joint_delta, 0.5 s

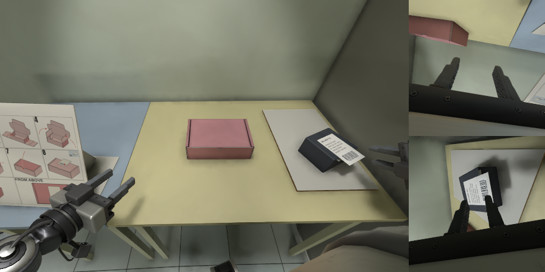R joints 77 142 -111 128 52 -11 -76, 223 -551 149, 73 -26 -63, -66 -8 -74, 29. L joints 76 62 -124 132 -40 -39 109, 400 106 120, 72 -60 -34, 64 77 0, 60. Torso joints 368. Base. Head -19 46. Camera 116 -27 503, 66 -23 -71, -33 -94 0

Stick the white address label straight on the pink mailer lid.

R608469414458432469509500 L500500500500500500500500 B500500500
